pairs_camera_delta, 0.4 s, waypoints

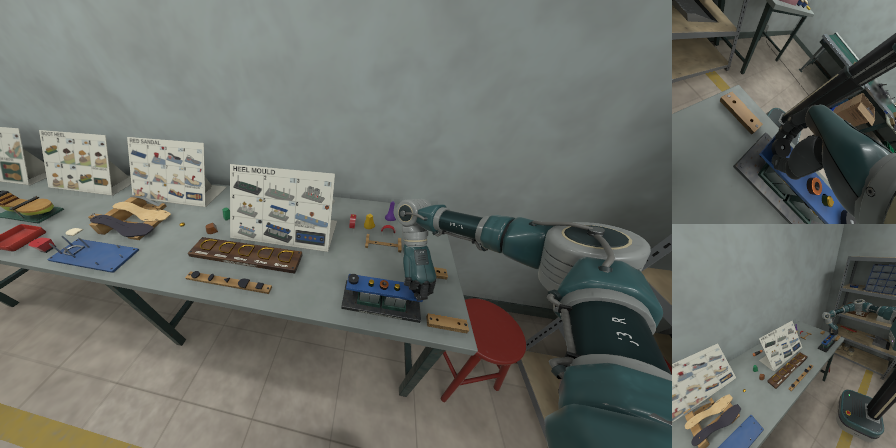R 235 183 643, 2 75 66, 9 66 -75, 23, tips 15 27 124, 24 64 125, 6 66 125, -10 43 56, -22 42 51. Base. Camera 667, 0 -75 -66

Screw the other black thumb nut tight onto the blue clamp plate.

position x=+0 y=+0 z=+1 rotation rx=+0.6 ry=+38.9 rz=+34.5 grip=-14 thumb thumb_x=+2 thumb_y=+17 thumb_z=-4 index index_x=-2 index_y=-9 index_z=-2 middle middle_x=+0 middle_y=-9 middle_z=-3 ring ring_x=+0 ring_y=+1 ring_z=+0 little little_x=+1 little_y=-1 little_z=+1 | base forward=+0 left=+0 turn_left=+0.0
